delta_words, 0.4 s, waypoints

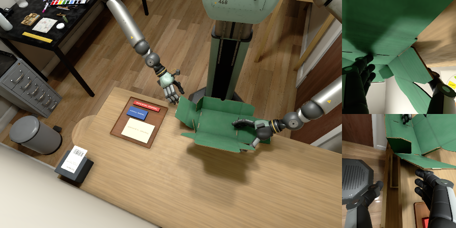R -40 899 595, 53 68 -50, -32 -39 -86, 71, tips 0 -45 145, 23 44 147, 0 44 147, -23 44 147. L 242 915 355, -82 57 -4, 1 -6 -100, 109, tips 0 64 145, 23 -64 146, 0 -62 147, -23 -62 147. Base. Camera 1774, -8 88 47, 100 9 0

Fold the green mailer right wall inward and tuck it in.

R right 35 up 22 near 6 tipnear 6 tipleft 2 open 1t500500500i500500500m500500500r500500500 L down 11 away 2 tipnear 2 open 1t500500501i500505502m500500500r500501499 B500500500
